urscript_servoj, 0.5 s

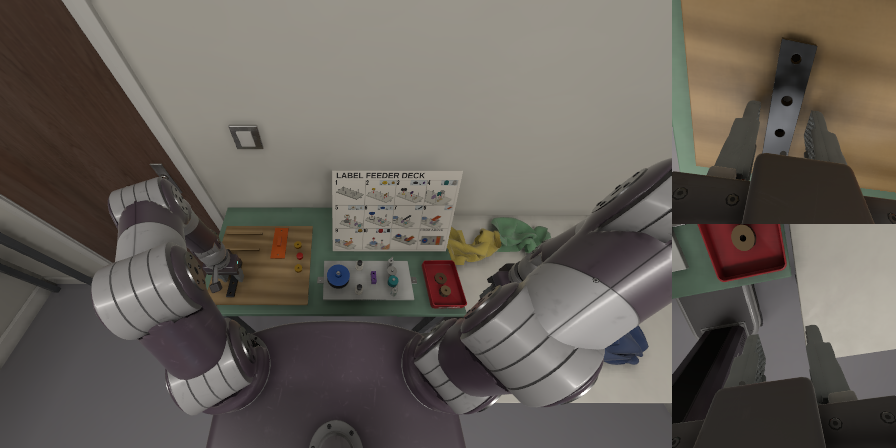R joints 53 3 35 120 0 23 -54, 225 -404 1045, 1 0 -100, 1 -100 0, 39. L joints 28 28 58 81 0 14 -29, 355 348 878, 0 0 -100, 0 -100 0, 42. Torso joints 816. Base. Head 0 55. Camera 14 0 1681, 57 0 -82, 0 -100 0
servoj([0.9226, 0.0446, 0.6037, 2.0899, 0.0081, 0.3956, -0.9366]) # right
rq_move(150) # right
servoj([0.4963, 0.4940, 1.0036, 1.4052, 0.0021, 0.2372, -0.5000]) # left
rq_move(142) # left
set_torso([0.816])
set_base([0.000, 0.000, 0.0000])
set_head([0.0000, 0.9607])

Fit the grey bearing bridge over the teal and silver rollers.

servoj([0.9222, 0.0447, 0.6038, 2.0899, 0.0072, 0.3955, -0.9354]) # right
servoj([0.4955, 0.5137, 1.0052, 1.3909, 0.0011, 0.2274, -0.4982]) # left
set_head([0.0016, 0.9596])
